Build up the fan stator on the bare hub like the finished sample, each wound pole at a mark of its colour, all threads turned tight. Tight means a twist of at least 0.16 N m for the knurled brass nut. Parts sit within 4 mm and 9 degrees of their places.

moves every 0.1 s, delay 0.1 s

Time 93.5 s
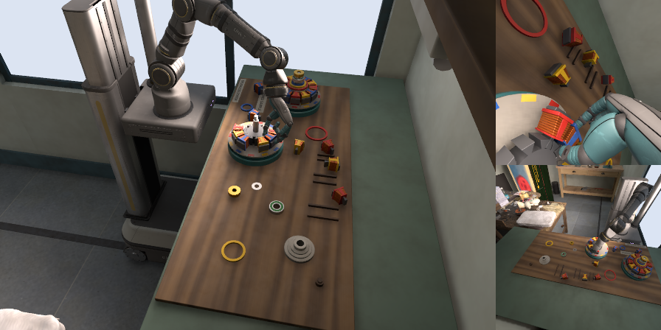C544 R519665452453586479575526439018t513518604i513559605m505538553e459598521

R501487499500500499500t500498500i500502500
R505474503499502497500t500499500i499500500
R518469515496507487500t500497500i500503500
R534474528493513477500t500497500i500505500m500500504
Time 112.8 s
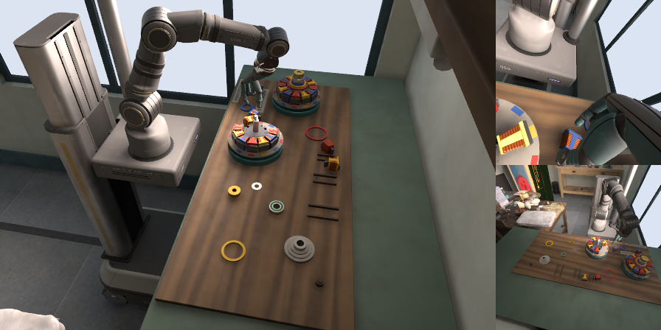C544 R505663492510595472428526564026t513512605i512566606m506537559e447597475

R500508506499495501500
R500502502
Rm500500501
hold
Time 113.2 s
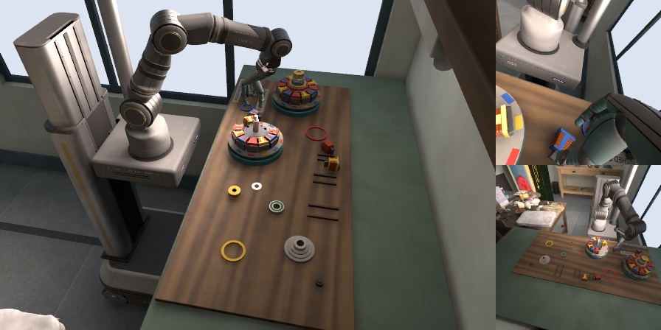C544 R506667497511595471421526555026t513512605i512566606m505536562e451598476

hold
R501509499
R502518499500499500500t500503500i500496500
R502525499t500505500i500494500
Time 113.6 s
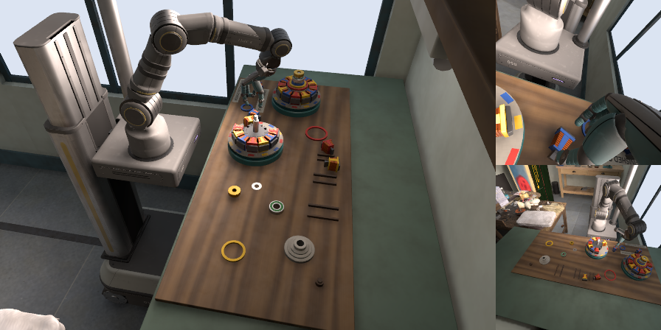C544 R506668497511595471421526555026t513512605i512566606m505536562e451598476

R502525499t500505500i500494500
R501517499t500505500i500493500
R500509499t500505500i500493500
Rt500501500i500497500
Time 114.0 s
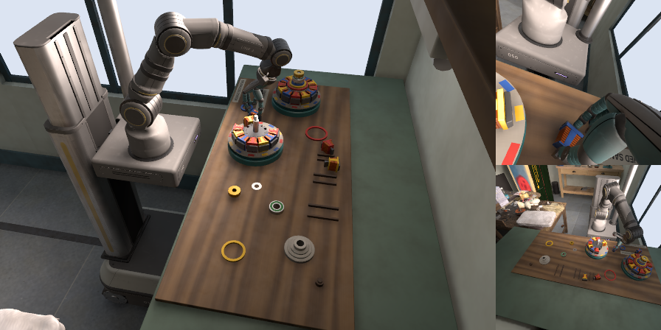C544 R507675497511595471420526555019t513517605i512560606m505536562e454600475

Rt500507499i501492498m500500499
Rt501514497i502487496m500500497
Rt502518495i503483495
Rm500500497
R500499499t501518495i502483495m500500497
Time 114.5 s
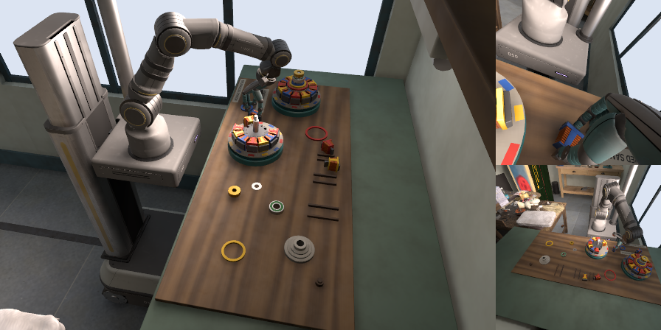C544 R506675497511595471420526554017t513518605i513558605m505536560e454600475

R500488499
R500474497m500500497
R498455492500501500500
R494442482500502500500
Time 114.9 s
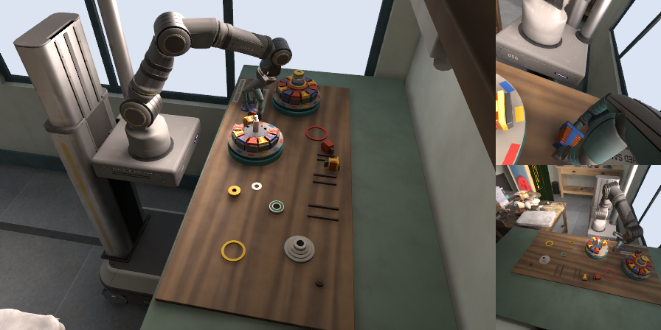C544 R506673497511595471420526555017t512518604i512558605m505536557e453599476

R487444464500504500500m500500498
R481455447500506500500
R478471437500507500500
R478484438500507500500m500501499
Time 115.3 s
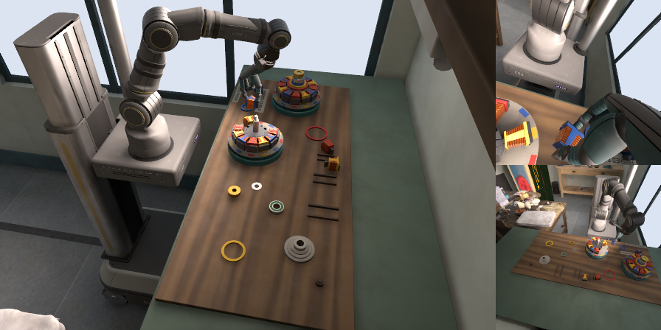C544 R503656488510595471422526557017t512518604i512558605m505536554e445596475

R483498453
R489509470
R495512486
hold
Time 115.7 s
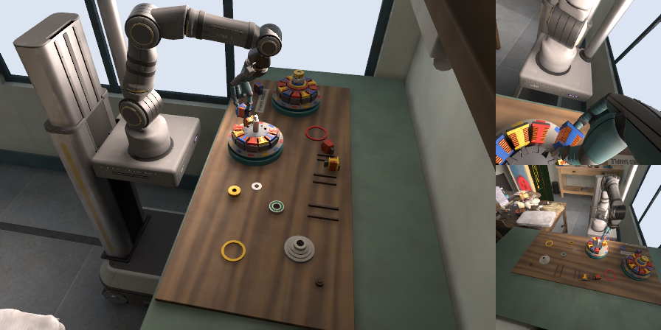C544 R497653471509595471426526562017t512518604i512558605m505537553e438593474

hold
R500500499
R500500499500501500500
hold
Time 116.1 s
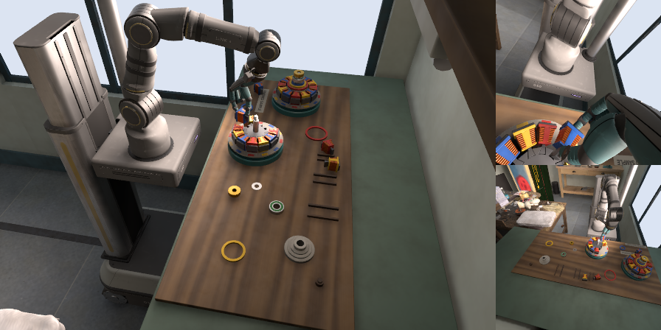C544 R497655470509595470426526562017t512518604i512558605m505537553e437593474

hold
R501500500
R501500501501499501500
R501502501
R500504501
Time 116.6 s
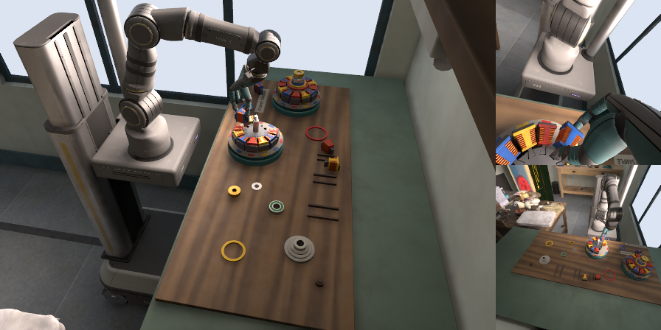C544 R497655470508595470426526563017t512518604i512558605m505537553e438593473

R500506500
R500507500
R501507500
R501507500
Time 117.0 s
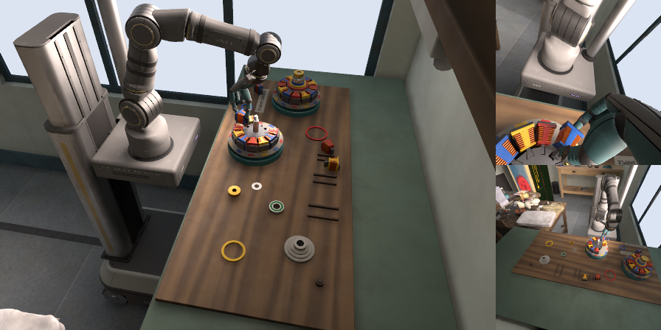C544 R497657471508595471426525562017t512518604i512558605m505537553e438594473

R500506499
R500506499
R500506499
R500507499
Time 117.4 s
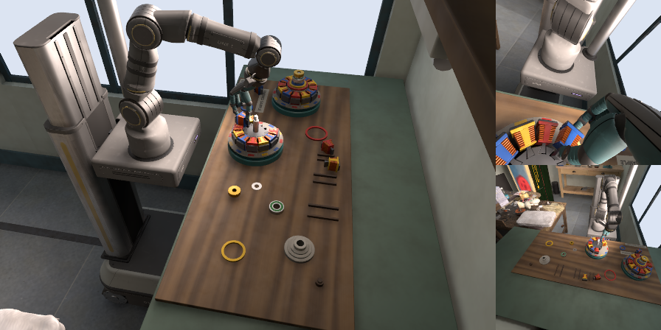C544 R497659471508595471426525562017t512518604i512558605m505537553e439594473

R500507500
R500507500
R500507500
R501507499
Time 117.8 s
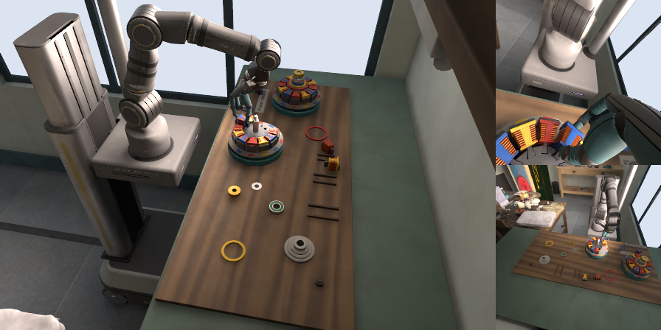C544 R497662471508595471426525562017t512518604i512558605m505537553e439594473

R500507499
R500506499
R500505499
hold
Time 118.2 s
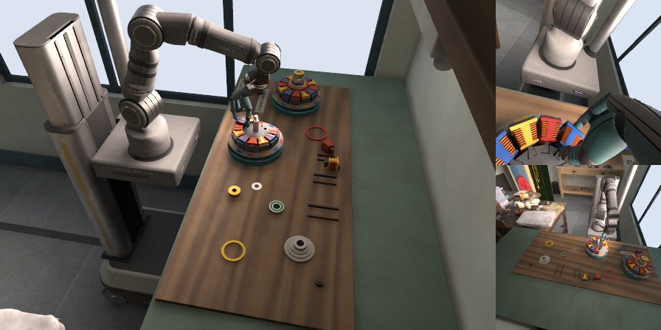C544 R497664471508595471426525562017t512518604i512558605m505537553e440594473

hold
hold
R501501500t501513497i502487497m500500499
Rt501504499i501496499m500500499
Rt500499500i500501500m500500501
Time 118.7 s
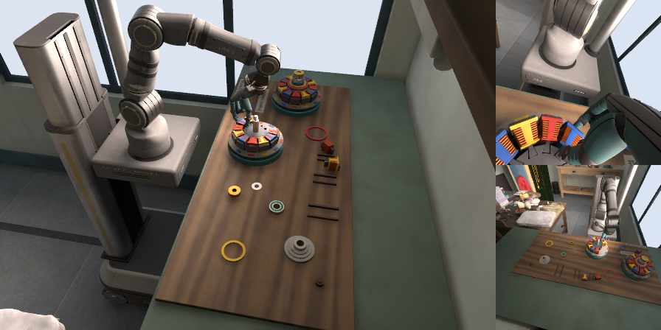C544 R497665471508595471426525562017t512518604i512558605m505537553e440594473

R500498499t500499500i500501500m500500501
R500486500t500498500i500501500
R502474505500501500500t500499500
R510467523501504499500t500497500i500503500
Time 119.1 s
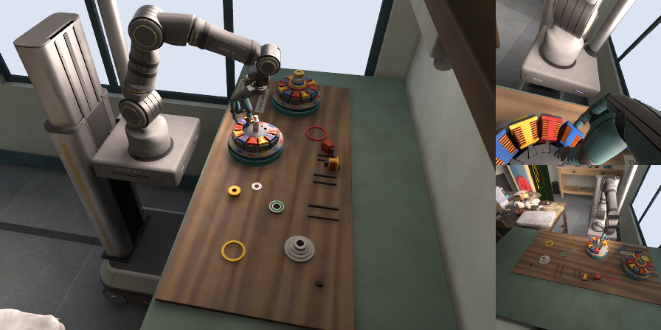C544 R497665471508595471426525562020t513516604i512561606m505537554e440594473

R519471543502508498500t500496500i500506500m500499503
R527484562502511496500t500497500i500505500m500499506
R531498573503513496500m500499506
R530508579503514495500m500500505
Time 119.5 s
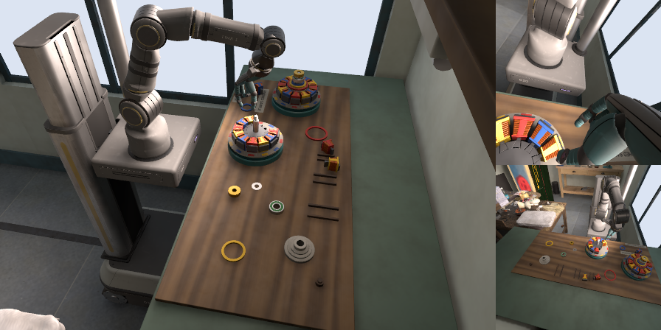C544 R502655481508596472430526567025t513513604i512565606m505536557e442594474

R526513582504515495500
R519515585504516494500m500501502
R512516586504517494500
R505516585504518494500m500500501
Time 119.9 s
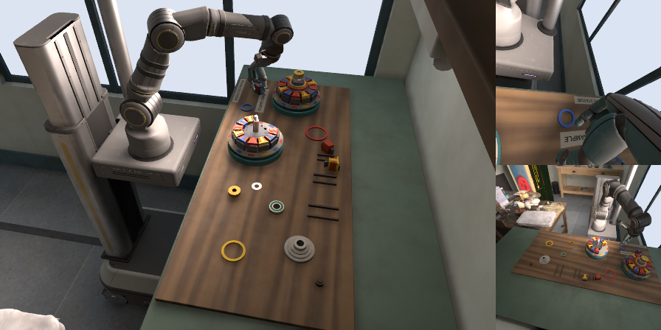C544 R510658506508596473443527578026t513513604i512566606m505536561e450598477

R500516580504517495500
R498516564504514496500
R498516545503510497500
R499512524
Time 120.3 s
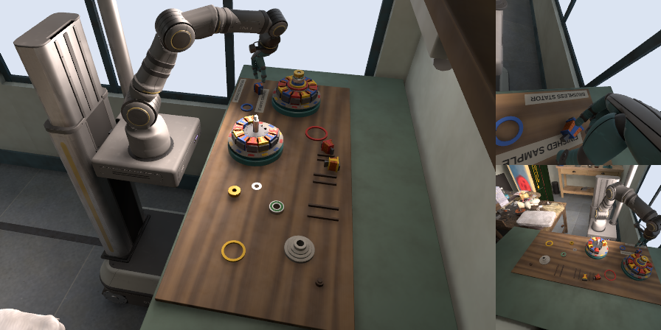C544 R511663532509596475460527587026t513512604i512566606m505537562e454600483

hold
hold
R500500500501500499500
hold
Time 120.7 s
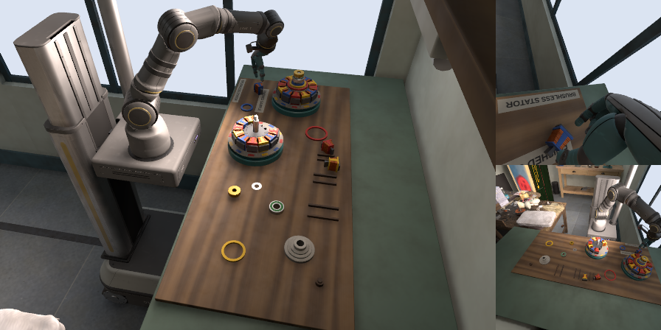C544 R511667538509597475464526590026t513512604i512566606m505537562e455601484

hold
hold
R501509499
R502518499t500503500i500496500
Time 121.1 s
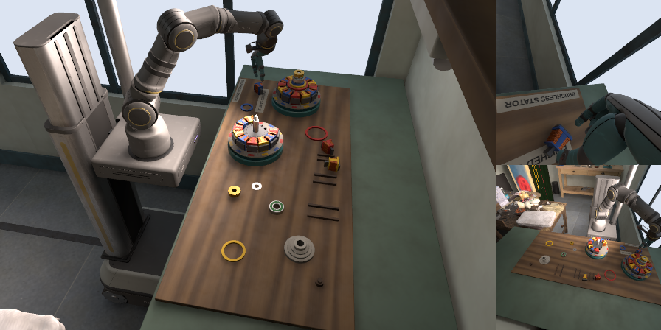C544 R511667539510597476464526590026t513512604i512566606m505537562e455601484

R502525499t500505500i500494500
R502525499t500505500
R501518499t500504500i500494500
Rt500504500i500494500
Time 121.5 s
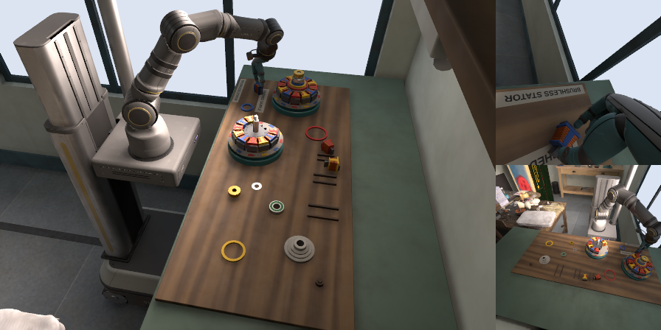C544 R512674539510597476464526590019t513517604i512561606m505536562e457602484

Rt500501500i501497500
Rt500507499i501493498m500500499
Rt501514497i502487496m500500497
Rt501518496i502484495
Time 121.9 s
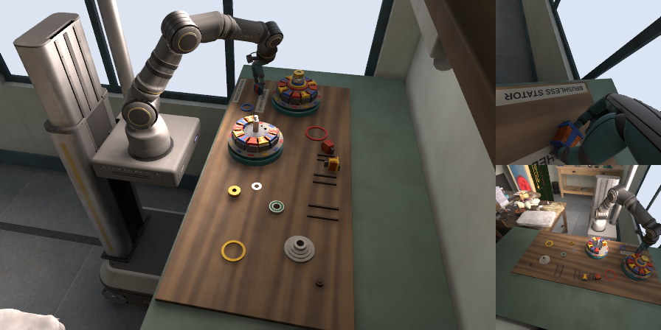C544 R512675539510597476464526590018t513517605i513559605m505536562e457602484

Rm500500497
R500498498i502485496m500500497
R500487498
R501476493500502500500t502517496m500500497
